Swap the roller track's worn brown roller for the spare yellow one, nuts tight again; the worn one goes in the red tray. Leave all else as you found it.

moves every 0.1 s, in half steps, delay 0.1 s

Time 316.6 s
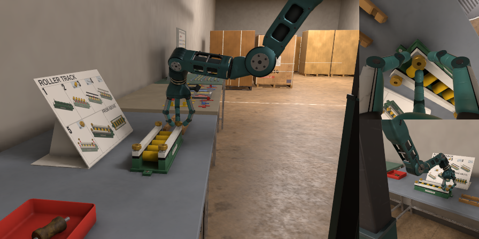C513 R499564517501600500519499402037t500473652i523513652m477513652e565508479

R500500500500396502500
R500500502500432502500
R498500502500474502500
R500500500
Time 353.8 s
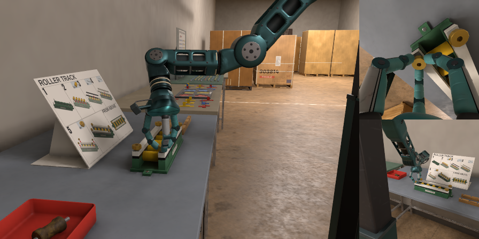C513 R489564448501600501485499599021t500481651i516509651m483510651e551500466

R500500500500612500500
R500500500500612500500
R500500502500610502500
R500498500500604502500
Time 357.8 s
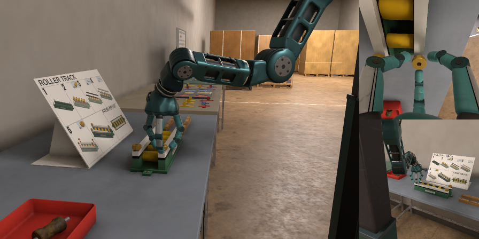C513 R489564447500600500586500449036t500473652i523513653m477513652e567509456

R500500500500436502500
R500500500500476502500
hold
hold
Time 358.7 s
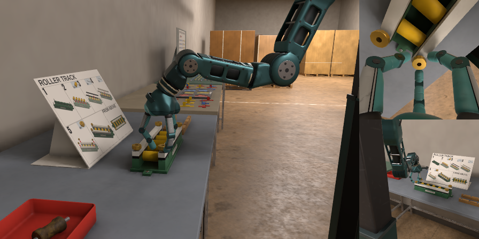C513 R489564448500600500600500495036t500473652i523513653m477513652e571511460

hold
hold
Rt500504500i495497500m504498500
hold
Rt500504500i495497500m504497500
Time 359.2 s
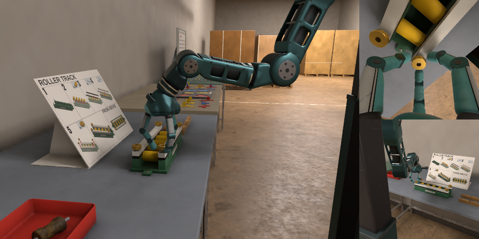C513 R489564448500600500600500495032t500475652i521512653m479512653e571511460

Rt500504500m504498500
Rt500501500i497498499m503498499
Rt500506498i491495496m508495496
Rt500510496i485491492m513492493
Rt500507497i488493494m510494495
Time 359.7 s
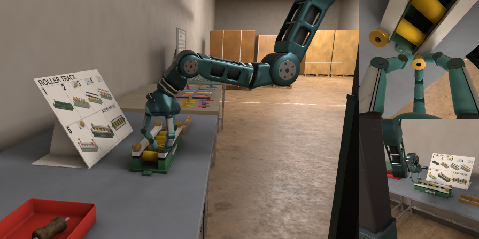C513 R489565448500600500600500495023t500480652i517510652m483510652e571511460

R500498500500524500500t500508496i487493493m511494494
R500498500500566500500t500507497i488493494
R500500500500596500500i489494494
R500500500500610500500t500508496i487493493m512493494
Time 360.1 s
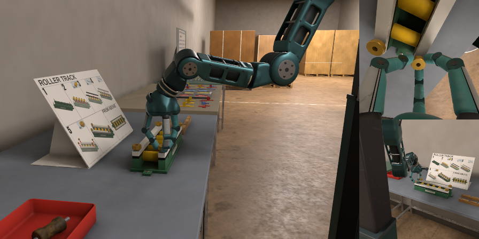C513 R489565448500600500594500465022t500480651i516509652m484509651e570511458

R498498500500614500500t500510495i485491491m514492492
R498498500500614500500t500512494i483490490m516490491
R498498500500614500500t500513494i482490489m518490490
R498498500500612500500
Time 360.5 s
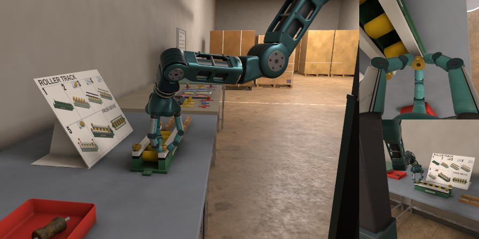C513 R489565447500600499537499407021t500480651i516509652m484509651e560505452

R498498500500612500500
R500498502498612500500
R500498502498612502500
R500498502496614502500
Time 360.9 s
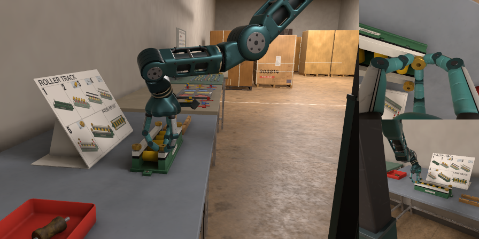C513 R489565447498600500456499410021t500481651i516509651m484509651e546493449

R500498502496614502500
R502498502494614502500
R502498502494614502500
R502498502494612500500
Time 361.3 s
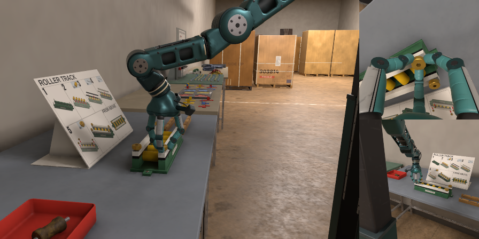C513 R489565447496600501404496473021t500481651i516509652m484509651e535483453

R502498502494612498500
R502498502494614498500
R502498502494614498500
R502498502494614498500
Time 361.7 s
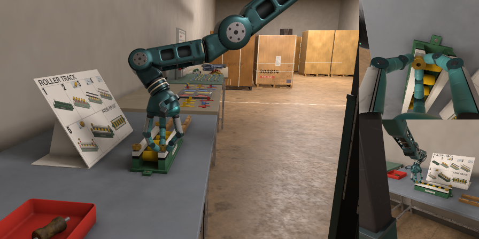C513 R489565448498600502415497552021t500481651i516509652m484509651e537486460

R502498500496616498500
R502498500498614500500
R502498500498614502500
R502498500498616504500
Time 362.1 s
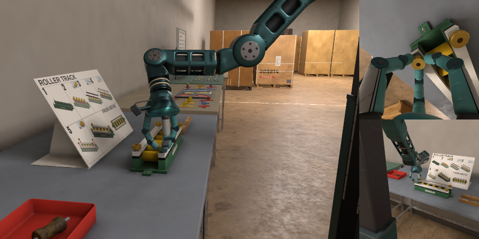C513 R489565448501600502482499598021t500480651i516509652m484509651e549498465

R502498498498614504500
R502498498498614504500
R502498498498614504500
R500498498500610504500
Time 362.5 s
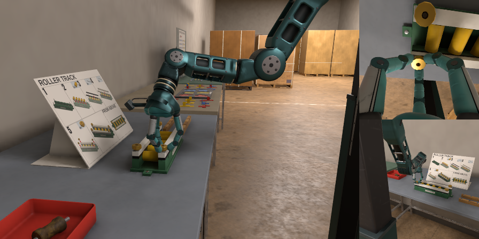C513 R489565448501600501561499579021t500480651i516509651m485509651e564508465

R500498498500592504500
R498498498500552504500
hold
Rt500512494i484490491m515491491
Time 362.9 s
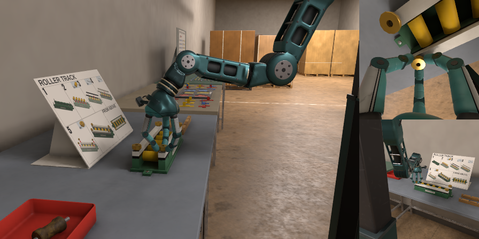C513 R489565448501600500593499537021t500480651i516509651m484509651e570511462

Rt500510495i486492492m513492492
R498498498500498502500t500506497i492495496m507495496
R498498498500494500500t500501500i498499500m502499500
R500498500500490500500t500499500i501500500m499500500
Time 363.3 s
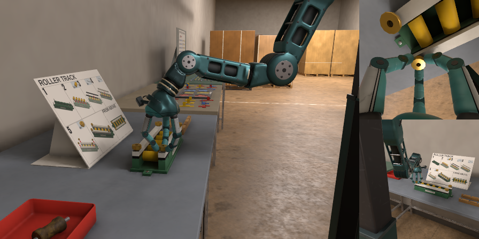C513 R489565448500600500592500538022t500480651i516509652m484509651e571511462

R500498500500482500500t500498500
R500500500500462500500t500498500i501501499m499501499
R500500500500428500500t500498500i502501500m498501500
R500500500500402500500t500497500i503502500m497502500
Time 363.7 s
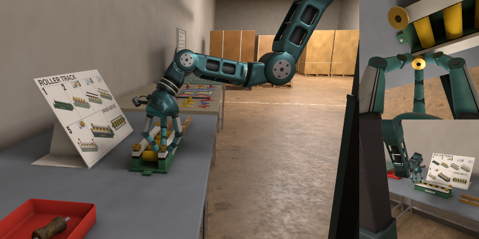C513 R489565448500600501582500558026t500477652i518511652m482510651e570511463

R498500500498392500500
R498500502498390500500i503502500m496502500
R498500502500388500500t500499501m497502501
R498500500500390498500t500499501i502501500
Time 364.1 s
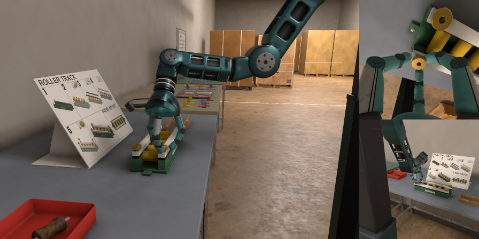C513 R489565448499600500516500599033t500475652i522512652m479512652e560506466

R498498498500390498500t500499501
R500498498500390500500t500499500
R500498500500390502500
R500498500500390504500
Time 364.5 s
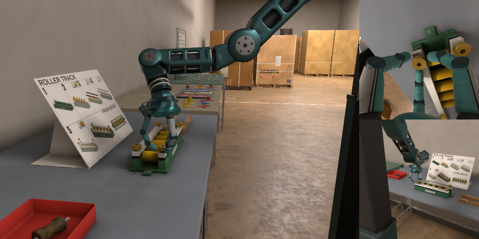C513 R489565448499600500438499579036t500473652i523513652m477513652e545495464

R500498500502390504500i501500500m499500500
R502500500504392504500
R500498498504392502500
R500500498504390500500
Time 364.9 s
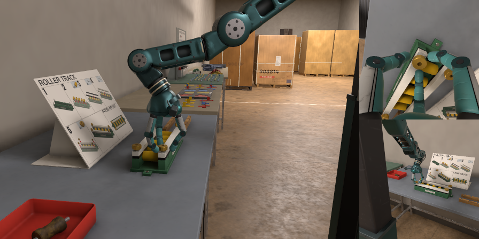C513 R489565448496600499401496510037t500473652i523514652m477514652e536484459

R500500498504390500500
R500500498504390500500
R500500498506390498500
R500500500504390498500
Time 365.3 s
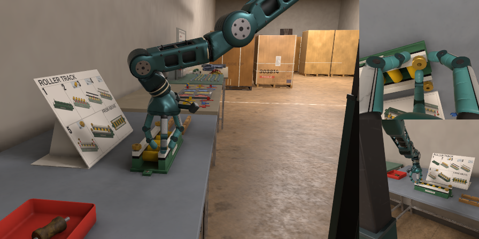C513 R489565448498600499425497434037t500473652i524514652m476514653e537485452

R500500500502390498500
R500502500502390498500
R500502498502390500500
R502500498502390500500
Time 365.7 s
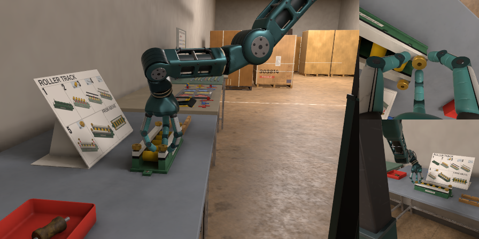C513 R489565448500600499497499400038t500473652i524514652m476514653e549496450

R502500500500390502500
R502500502500390502500
R502502502500390500500
R500502500500390500500
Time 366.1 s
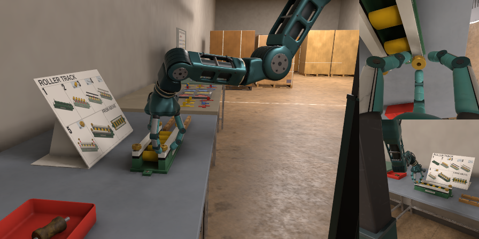C513 R489565448501600500571500429038t500473652i524514652m476514653e563507454

R500500500498390500500
R500500502498408502500
R498500502498450504500
R500500500
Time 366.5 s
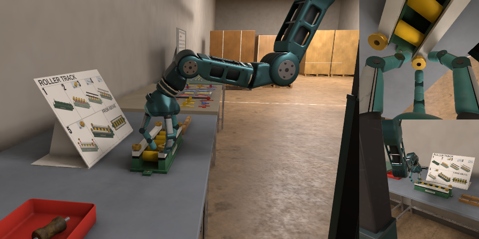C513 R489565448500600500600500493038t500473652i524514652m476514653e571511459

hold
R502500500500500498500
R500500500
hold
